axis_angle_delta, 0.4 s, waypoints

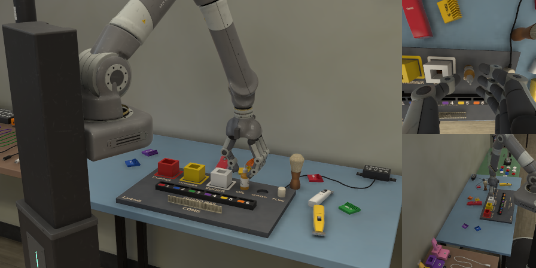R 515 -69 92, 4 -3 -100, 42 -91 4, 38, tips 0 -32 176, 30 29 178, 0 30 178, -30 29 178. Base. Camera -548 -1114 732, 61 72 -33, 77 -64 0

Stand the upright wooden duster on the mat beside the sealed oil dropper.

position: 0.8 -0.4 2.5; rotation: -0.42 0.84 0.35 0.1; gripper: 5.5; thumb: 0.0 -0.9 0.0; index: 0.0 0.9 0.0; middle: 0.0 0.9 0.0; ring: 0.0 1.0 0.0
base: 0.0 0.0 0.0
